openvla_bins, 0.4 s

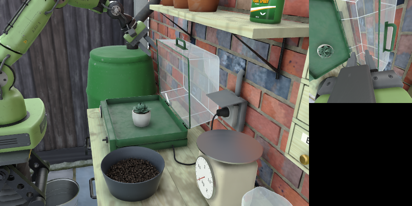R -13 -227 1190, 64 62 46, 71 -70 -5, 28. Camera 619, 1 -92 -38

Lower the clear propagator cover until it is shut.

165 93 131 145 151 83 76
